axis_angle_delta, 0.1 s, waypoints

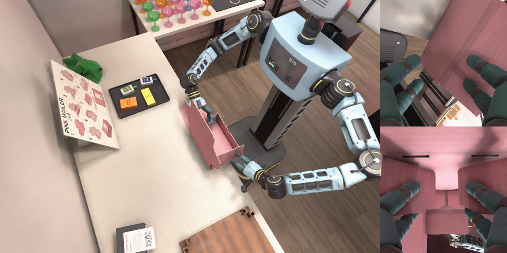R 466 -47 877, 8 81 -58, -100 10 0, 55, tips 19 -36 131, 19 35 131, -19 37 131, -19 -42 131. L 445 217 916, -1 -75 -66, 44 -60 67, 55, tips 19 36 131, 19 -36 131, -19 -36 131, -19 35 131. Base. Camera 836 417 1886, -26 -42 -87, -86 50 2

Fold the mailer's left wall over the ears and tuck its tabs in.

right position: 0.0 0.0 -0.2; rotation: 0.84 0.31 -0.44 0.3; gripper: 7.4; thumb: -0.1 -0.9 0.1; index: 0.0 1.0 0.1; middle: 0.0 0.8 0.1; ring: 0.0 -0.3 0.1
left position: 1.4 -3.6 -0.4; rotation: 0.36 -0.59 -0.72 24.4; gripper: 5.6; thumb: 0.0 0.0 0.0; index: 0.0 0.0 0.0; middle: 0.0 -0.1 0.0; ring: 0.0 0.3 0.0
base: 0.0 0.0 0.0
